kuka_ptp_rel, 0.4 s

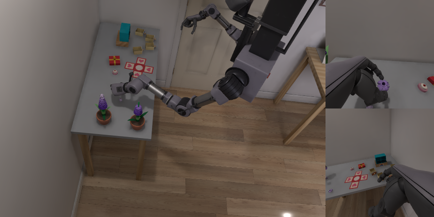R joints 21 42 99 73 -77 24, 551 -357 1003, -8 64 -77, 100 3 -8, 45, tips 15 5 124, 24 87 126, 5 44 74, -11 40 66, -27 37 59. L joints 27 4 73 3 -51 58, 695 286 871, 41 -49 -77, -71 -70 7, 17, tips 15 -22 124, 22 -65 126, 5 -44 66, -12 -40 58, -27 -37 54. Torso joints 460. Base. Camera -53 1222 2296, 23 -55 -80, -84 -53 11

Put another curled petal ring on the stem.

R: GRIP(44.9)
L: PTP_REL {A1 -5.97, A2 2.45, A3 20.32, A4 -6.54, A5 -15.62, A6 11.31}
L: GRIP(2.8)
L: SET_middle({middle_x 0.0, middle_y -1.0, middle_z -2.2})
L: SET_ring({ring_x -0.2, ring_y -1.0, ring_z -1.0})
L: SET_little({little_x -0.1, little_y -1.1, little_z -2.2})
